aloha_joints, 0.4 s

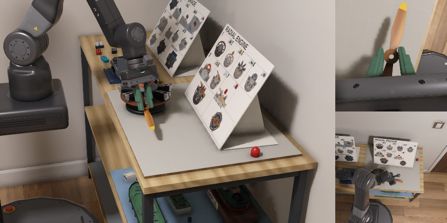R joints 23 34 120 -53 19 -83, 404 -253 97, 12 -33 -93, -94 -34 0, 24. Torso joints 463. Base. Camera 67 -1748 836, 24 86 -44, 97 -26 1
[0.403, 0.592, 2.090, -0.928, 0.332, -1.450, 0.22, 0.463, 0.000, 0.000, 0.000]

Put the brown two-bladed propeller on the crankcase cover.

[0.074, 0.452, 2.091, -0.734, 0.558, -1.370, 0.16, 0.463, 0.000, 0.000, 0.000]
